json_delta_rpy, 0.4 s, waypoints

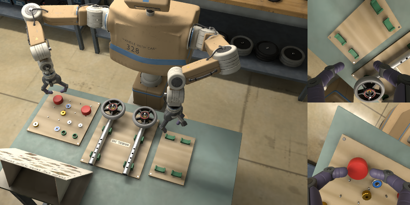R 301 -441 46, 1 0 -100, -42 91 0, 37, tips 0 -27 130, 0 27 130. L 399 218 171, 0 0 -100, 79 -62 0, 57, tips 0 37 146, 0 -36 147. Base. Camera 1120 336 1344, -57 -16 -81, -29 96 1

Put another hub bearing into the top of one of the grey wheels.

{"right": {"position": {"x": 0.9, "y": -1.1, "z": -0.8}, "thumb": {"thumb_x": 0.0, "thumb_y": -0.8, "thumb_z": 0.0}, "index": {"index_x": 0.0, "index_y": 0.5, "index_z": 0.1}}, "left": {"position": {"x": 1.0, "y": -1.5, "z": -0.2}, "rotation": {"roll": 0.1, "pitch": -0.1, "yaw": 0.1}, "thumb": {"thumb_x": 0.0, "thumb_y": 0.4, "thumb_z": 0.1}, "index": {"index_x": 0.0, "index_y": -0.8, "index_z": 0.0}}, "base": {"forward": -3.3, "left": 4.5, "turn_left": 1.1}}
